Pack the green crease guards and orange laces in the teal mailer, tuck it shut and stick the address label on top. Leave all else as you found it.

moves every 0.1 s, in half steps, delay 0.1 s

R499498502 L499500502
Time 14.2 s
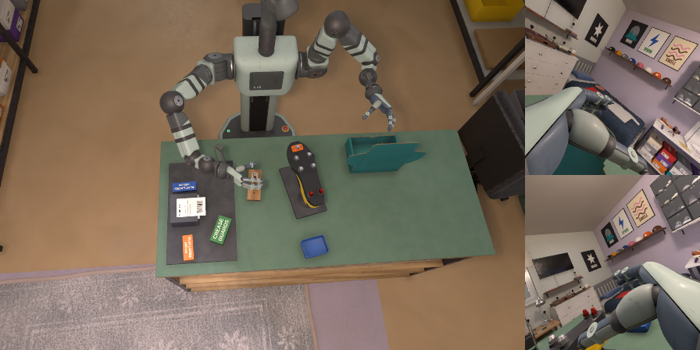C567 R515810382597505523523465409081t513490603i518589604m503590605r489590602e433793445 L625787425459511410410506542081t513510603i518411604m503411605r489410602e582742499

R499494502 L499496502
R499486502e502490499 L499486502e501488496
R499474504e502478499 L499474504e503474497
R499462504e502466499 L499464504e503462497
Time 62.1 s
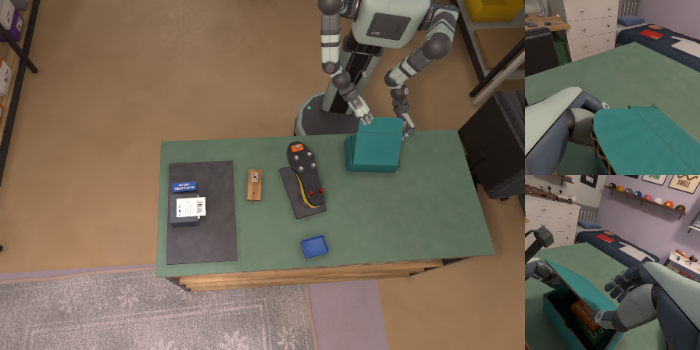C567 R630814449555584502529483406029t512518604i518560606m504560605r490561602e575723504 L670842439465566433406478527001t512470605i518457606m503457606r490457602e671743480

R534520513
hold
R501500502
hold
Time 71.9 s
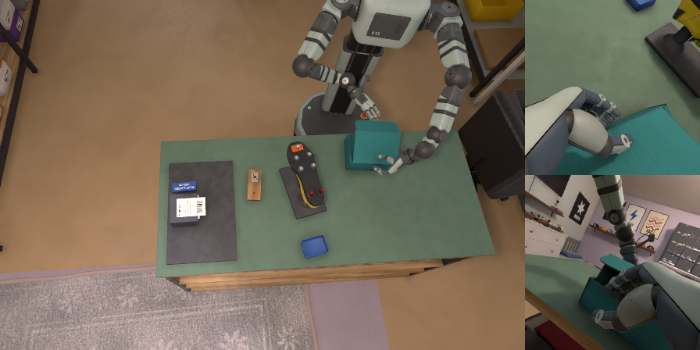C567 R649847472562570465517444419029t512518604i518560606m503560605r489561603e561798498 L643847412431551551508434575029t512481604i518440606m503440605r489436603e701770467

R498498506
L498496506
hold
Lr500501500
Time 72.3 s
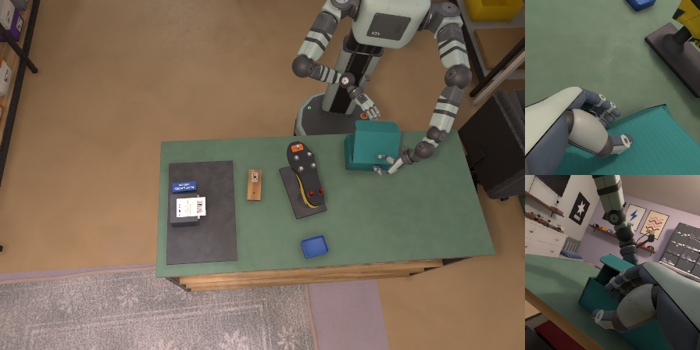C567 R649847472562570465518444419029t512518604i518560606m503560605r489561603e560798498 L643846412431551551508434575029t512482604i518440606m503440605r490439602e701769467

hold
hold
R501480502512500503500 L503498503
R500466500522498504500
R497470489517498505500
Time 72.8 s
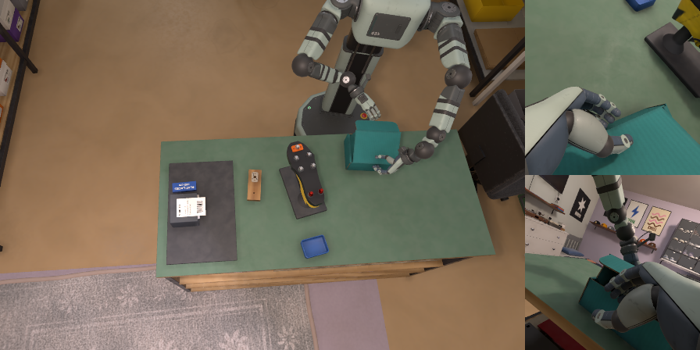C567 R649843472561574471519451415029t512518604i518560606m503560605r489561603e559791496 L643846412431551551508434575029t512482604i518440606m503440605r490440602e702769467

R496486476508500502500 L501498504
R499504471498500499500 L501498504
R499516471488500497500
R499522473483500495500r501500500
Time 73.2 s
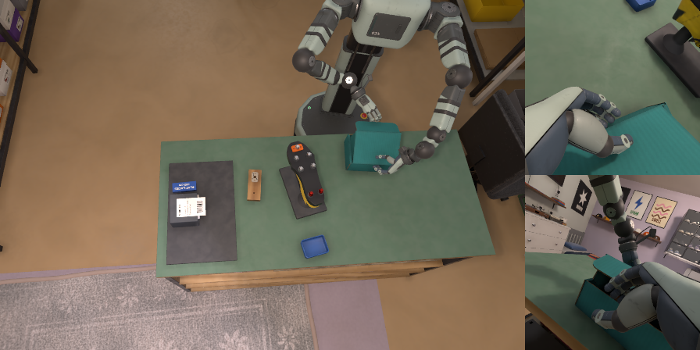C567 R648844466561574471519451415029t512518604i518560606m503560605r489560602e559786494 L644846412431551551508435575029t512482604i518440606m503440605r490439602e702769467

R499522471481500495500
R500520467483500495500r500501499
R501516465484500498500r500502499
R501512465488500499500
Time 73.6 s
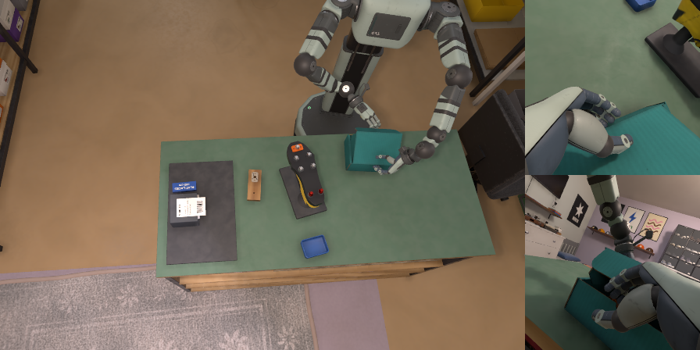C567 R648848459563568461517440422029t512518604i518560606m503560605r490559601e562793494 L644846412431551551508435575029t512482604i518440606m503440605r490438602e702769467

R500508469490500497500r499503500 Lr499502500
R501506482494500498500r499503501
Rr499503501
hold
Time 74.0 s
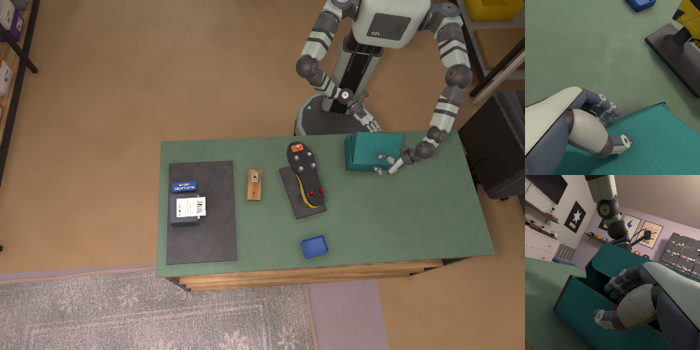C567 R648849454563565458517436425029t512518604i518560606m503560605r490560602e564795494 L644846412431551551508435575029t512482604i518440606m503440605r489438602e702769467

Lr500503500
hold
R500498500504500501500 L500500506496498499500
R500492500515498504500 L500500508479498501500
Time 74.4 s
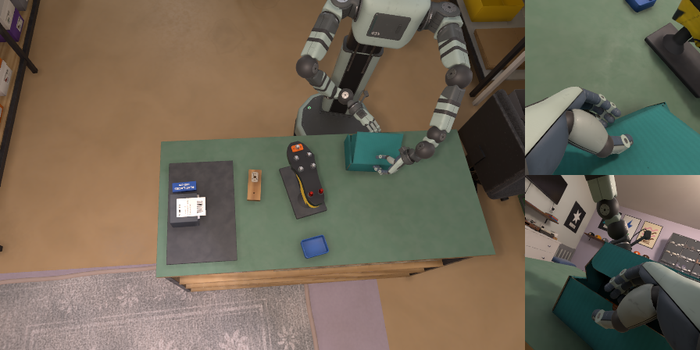C567 R648849454563566459516436425029t512518604i518560606m503560605r490561602e564794494 L644846412431552550507436576030t512482604i518440606m503440605r489439602e702768467

R501490502521498506500 L499498510465500501500
R501494504510500503500 L501500511467500500500
R499502502492500498500 L501504511473500499500
R498508499479500494500 L499510510482500499500r500500499
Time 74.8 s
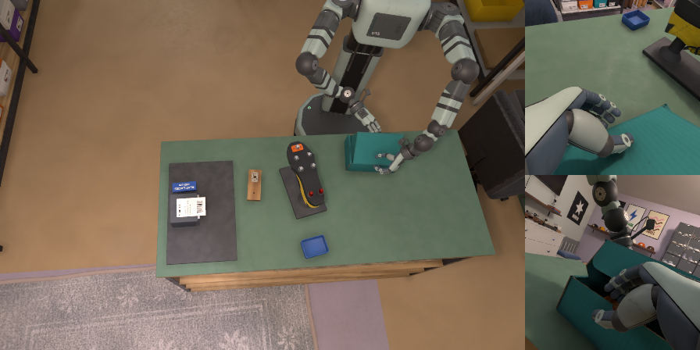C567 R648849454562569462518441421029t512518604i518560606m503560605r489560602e563791493 L644846413430561537508454589029t515481604i518440606m503440605r489441602e704761468

R499510502475500493500r500503501 L500514508488500499500r500499500
R499506504483500495500 L498516508490500499500t495502500
R498502506492500498500 L497516510490500499500t493502500
L499516512486500498500t491502501r500499500
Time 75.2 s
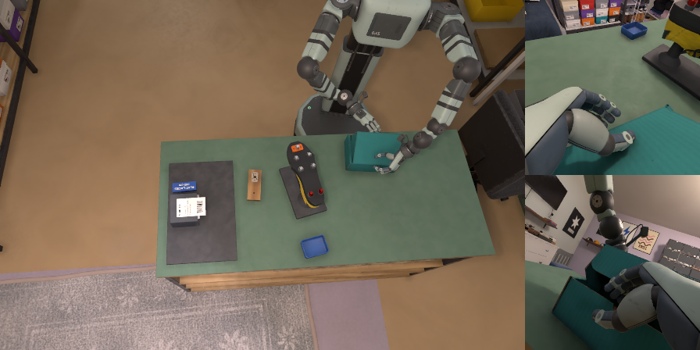C567 R648850454564561454516431429029t512518604i518560606m503560605r490561603e565799495 L644847413429563532508462592028t519480604i518440606m503440605r489440602e704760468

Rr499502500 L498516514484500498500t489503501
Lt487503501
L499516512t485505500
Rr499503500 Lt484506500
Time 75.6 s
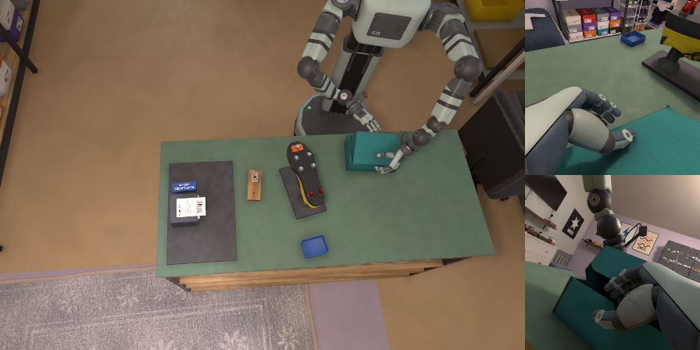C567 R648850455564561454515431430029t512518604i518560606m503560605r490560603e565799495 L644847413429565527508469595026t519478604i518440606m503440605r489439602e705759468

Lt483507500
R498496499502500501500 L499516510505502497500t481509500i500498499m500498500r500498500
R498494499508500502500r499504500 L500510508521502497500t480514499i500495499m500495500r500495500
R498492499515502504500 L500502506536502497500t480520498i500491500m500492500r500492500
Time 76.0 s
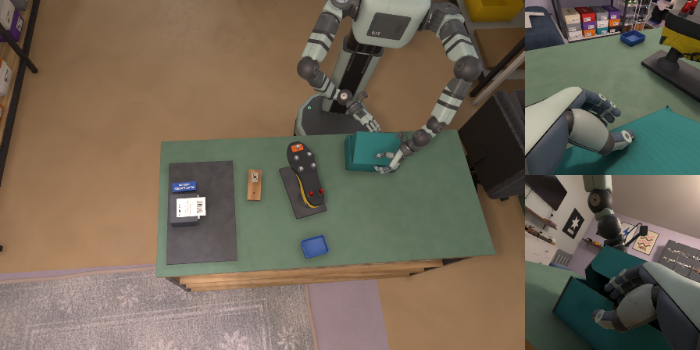C567 R648850455564562455516432428029t512518604i518560606m503560605r489559602e565798495 L643847413429563531508463593031t515481605i518438605m503438605r489437602e704760468

R498488499519502505500r500505500 L499496504542502497500t481523496i500489500m500490500r500490500
R500488500519500505500 L499490502540502498500t488523495i500489500m500489500r500489500
R500490500517500505500 L500490506525500498500t495519496
R500492500514500504500 L502492509t500512498
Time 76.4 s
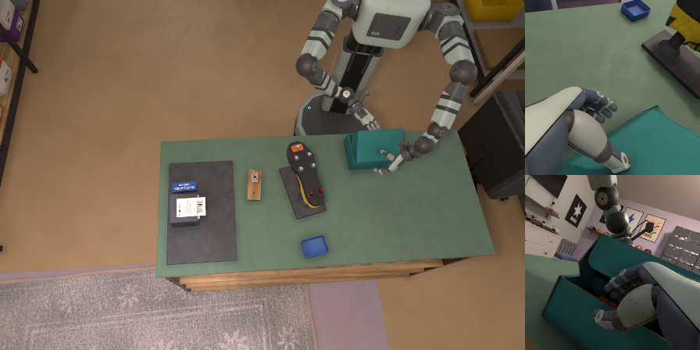C567 R648849454562570463517443420029t512518604i518560606m503560605r489562602e563790493 L643846414431554548508440580067t499505601i518426605m503426605r489425602e703764468

R499492502512500503500 L499492510t503505500
R499494502510500503500r500502500 L500494508t505500501
R500494500508500502500 L500496508500500500500t506496501
R500496500506500502500 L500496508498500501500t508494502
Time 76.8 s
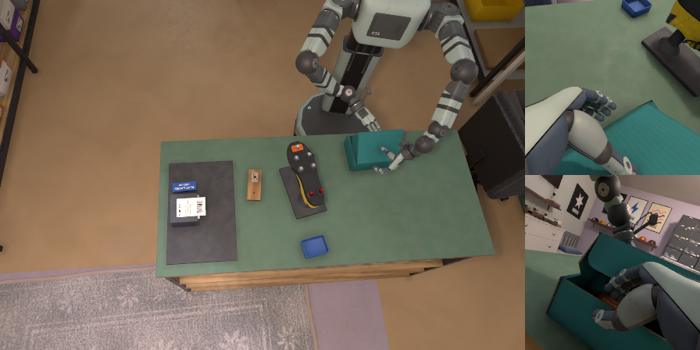C567 R648848454560573468518449416029t512518604i518560606m503560605r489562602e562785492 L644844415431554548508440579071t503508602i518425605m503424605r489424602e703762468

Rr500502500 L501498513483500502500t508493502
Rr500501500 L500502516471500501500t507492501
L499506518467500500500t504492500
R499500502498498499500 L498508516471500499500
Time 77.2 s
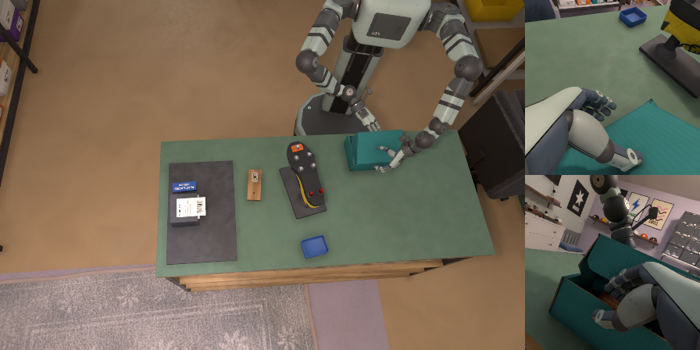C567 R648848454560574469518450415029t512518604i518560606m503560605r490560602e562784492 L644844417430560539509453588063t515500603i518425605m503424605r489424602e705757469

R500504500488498497500 L499510512475500500500t499496500
R500510500481500495500r499503501 L498512508482500499500t498497500
R500510500475500493500 L500512506485500500500t497497501
R500508500476500496500 L498510506488500499500t495497500
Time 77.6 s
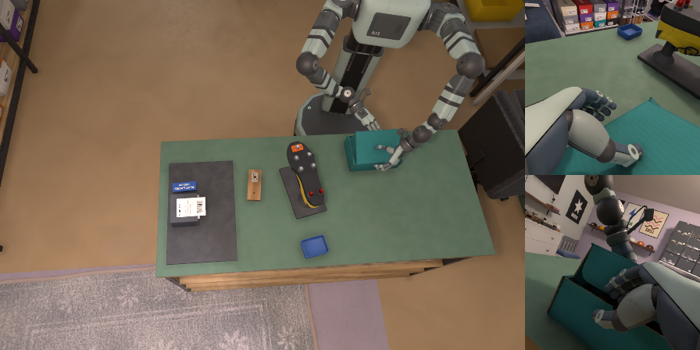C567 R648849454563567461516440422029t512518604i518560606m503560605r489560602e564792493 L644846418430565531509466593060t517497603i518425605m503424605r489424602e705755469

R499504502484500498500 Lt494496500
R499500502494500498500 Lt493496500
Rr500505501 L499504502t492496500
Lt492496500
